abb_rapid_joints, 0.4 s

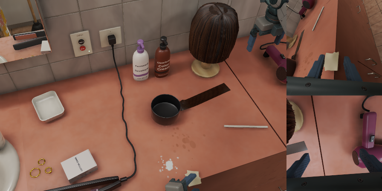R joints 48 0 67 0 -115 0, 725 -240 169, 0 0 -100, 0 -100 0, 110. L joints -29 25 115 82 -51 51, 357 197 16, 46 -77 -45, -69 0 -72, 41. Torso joints 852. Camera 43 469 947, 59 -20 -78, -32 -95 0
T_ROB_R: MoveAbsJ [48.1,0.0,67.3,-0.1,-115.4,0.0], vmax, fine, tool0;
T_ROB_R: g_MoveTo 110.0;
T_ROB_L: MoveAbsJ [-29.0,24.7,115.0,81.9,-50.6,51.2], vmax, fine, tool0;
T_ROB_L: g_MoveTo 41.5;
Set_torso [851.5];

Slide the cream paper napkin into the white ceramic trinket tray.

T_ROB_L: g_MoveTo 1.5;
